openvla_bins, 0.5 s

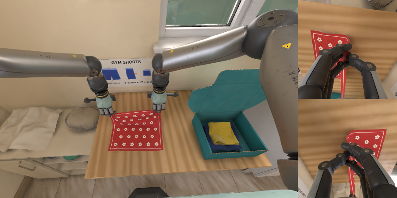R 50 52 698, 0 65 76, 7 75 -65, 0, tips 0 -2 144, 23 -5 144, 0 11 149, -23 -6 144. L -221 74 694, 0 66 75, -8 -75 66, 0, tips 0 2 144, 23 1 144, 0 -12 150, -23 4 143. Base. Camera 719, 0 -66 -75

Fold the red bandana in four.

132 177 108 162 126 131 0 128 128 128 128 128 128 128 128 128 128 128 128 132 172 113 163 124 129 0 128 128 128 128 128 128 128 128 128 128 128 128 128 128 128
